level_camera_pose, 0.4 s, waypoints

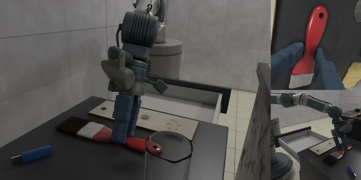R -29 271 401, -16 91 -37, -37 -40 -84, 29. Camera 293, 1 36 93, 100 -3 0
R493568350484591463463460416029

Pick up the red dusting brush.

R494569354486594469462466414024
